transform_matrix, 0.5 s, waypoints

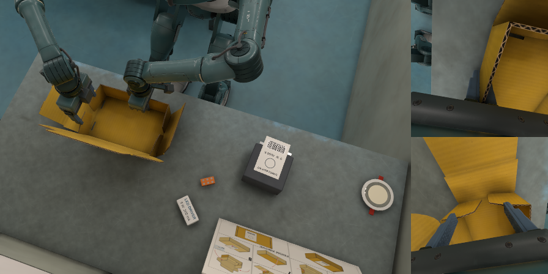R 547 -113 92, 3 1 -100, -99 -10 -3, 88. L 444 32 15, 3 0 -100, 99 10 3, 3. Base. Camera 802 394 1080, -30 -13 -95, -39 92 0
right matrix: 0.104 -0.994 0.027 0.547 -0.995 -0.103 0.014 -0.113 -0.011 -0.028 -1.000 0.092; gripper: 0.088
left matrix: -0.105 0.994 0.026 0.444 0.994 0.105 -0.003 0.032 -0.006 0.026 -1.000 0.015; gripper: 0.003
base: 0.000 0.000 0.000

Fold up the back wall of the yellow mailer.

right matrix: 0.104 -0.995 -0.002 0.540 -0.995 -0.104 0.008 -0.115 -0.008 0.001 -1.000 0.082; gripper: 0.052
left matrix: -0.113 0.994 0.007 0.442 0.994 0.113 0.000 0.033 0.000 0.007 -1.000 0.003; gripper: 0.000
